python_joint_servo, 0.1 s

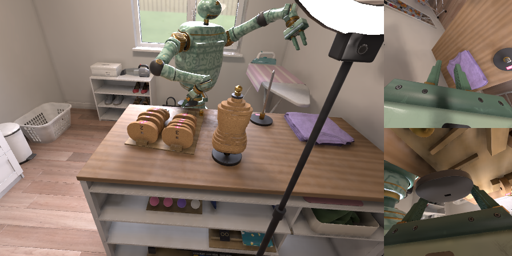R joints 67 58 -90 120 132 -125 -92, 255 -289 876, -54 -18 -82, 34 -94 -2, 100. L joints 129 12 -115 53 127 -62 138, 716 85 1285, 68 -24 -69, -71 5 -71, 30. Torso joints 342. Base. Camera 1213 -1054 1443, -64 55 -53, 62 78 5
right.servo_j([1.173, 1.019, -1.576, 2.098, 2.306, -2.187, -1.603])
right.gripper.move(0.100)
left.servo_j([2.255, 0.215, -2.000, 0.922, 2.223, -1.080, 2.405])
left.gripper.move(0.030)
torso.move(0.342)
base.move(0.000, 0.000, 0.000)

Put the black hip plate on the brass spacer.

right.servo_j([1.185, 1.034, -1.553, 2.088, 2.359, -2.108, -1.531])
right.gripper.move(0.088)
